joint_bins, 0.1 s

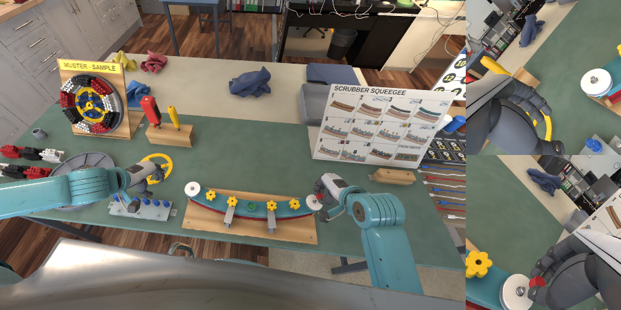R joints -11 13 -5 123 8 -69 6, 375 -229 113, 4 0 -100, 99 10 4, 10, tips 14 34 124, 24 58 126, 6 61 125. L joints 14 74 -55 129 13 -48 65, 331 294 128, 0 0 -100, -98 18 0, 38, tips 15 -20 124, 23 -73 125, 7 -73 125. Torso joints 475. Base. Camera 96 10 682, 57 8 -82, 14 -99 0

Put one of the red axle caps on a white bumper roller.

128 128 128 128 128 128 128 0 128 128 128 128 128 128 128 128 128 128 128 128 128 128 128 128 101 128 128 128 128 128 128 128 128 128 128 128 128 128
